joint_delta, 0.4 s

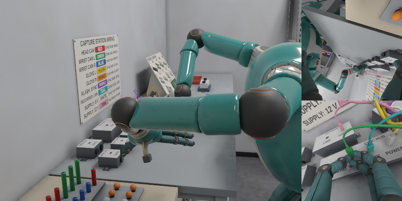R joints 128 55 -126 122 -159 64 59, 596 -147 853, 82 1 -57, -19 -94 -29, 0, tips 0 -9 144, 12 10 145, -12 0 144. L joints 41 96 -21 101 -38 77 22, 410 302 920, -13 -74 -67, 97 6 -25, 126, tips 0 101 126, 12 -102 129, -12 -102 128. Torso joints 400. Base. Camera 209 1140 1275, 24 -94 -24, -97 -24 -3

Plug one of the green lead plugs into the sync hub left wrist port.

R525521506540520517489500t500502499i500498500m500500501 Lt500501500i500500500m500500500
